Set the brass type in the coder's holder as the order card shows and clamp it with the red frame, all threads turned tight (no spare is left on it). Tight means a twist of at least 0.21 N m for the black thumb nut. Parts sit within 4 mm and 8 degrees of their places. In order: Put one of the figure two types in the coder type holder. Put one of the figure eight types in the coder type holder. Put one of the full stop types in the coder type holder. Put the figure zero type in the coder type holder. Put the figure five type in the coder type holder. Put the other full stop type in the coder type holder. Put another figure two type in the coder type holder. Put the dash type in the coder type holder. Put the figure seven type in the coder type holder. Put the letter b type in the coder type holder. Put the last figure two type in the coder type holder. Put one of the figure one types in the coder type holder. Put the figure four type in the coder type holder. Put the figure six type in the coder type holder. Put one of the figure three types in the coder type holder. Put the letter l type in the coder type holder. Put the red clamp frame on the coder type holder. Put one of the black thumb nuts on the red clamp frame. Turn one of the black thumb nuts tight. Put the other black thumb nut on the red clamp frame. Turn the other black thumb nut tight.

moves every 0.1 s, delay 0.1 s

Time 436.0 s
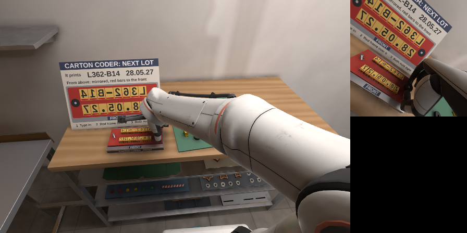C542 R479639373501600500494500600013t524541655i525588657m509561603r486557592l470555583e535534259

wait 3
Rt500501500i500499500
Rt500499500i500501500
Rt500498500i500502500
Rt500497500i500502500
Rt500497500i500503500
Rt500496500i499506500l500500501
Rt500499500i499505499m500500501r500500501
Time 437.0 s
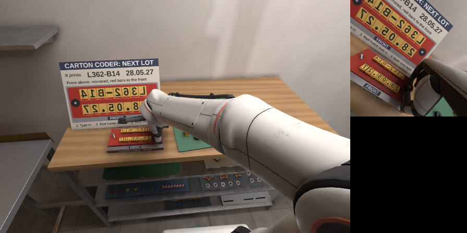C542 R479640373501600500493500600017t524538655i525591657m509561604r486557592l470555583e535534259

Rm500500502l500500501
Rr500500501
Rl501500501
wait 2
R514498509498500501500
R522497517496500502500
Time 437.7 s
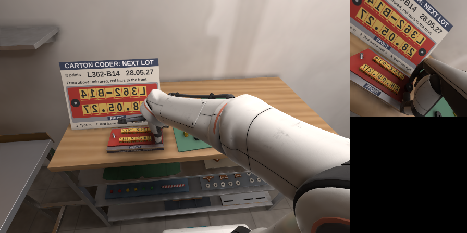C542 R479640373501600500493500600020t524537655i524596656m509561605r486557593l470555584e535534259

R497498510
R468498496t500501500
R470498481
R492499476t507507499
R523500480t502503499
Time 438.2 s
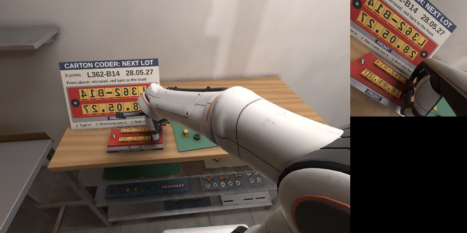C542 R475639372499600497493503600021t524537655i524596656m509561605r486557593l470555585e535534260

R540499494t500501500
R532501514498501500500t499499500i500495499
R507501529i500496499
R477501520i500499500
R461499500
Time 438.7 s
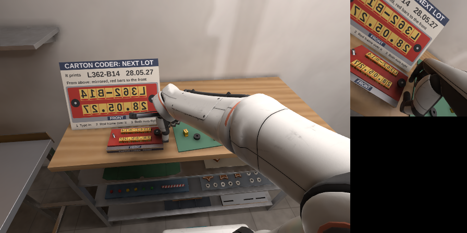C542 R485639375499600496494504600019t524538655i524596656m509561605r486557593l470555585e534534259

R470498482
R492498476t506507499
R523500481t502503500
R541499495t500501500
R532502514
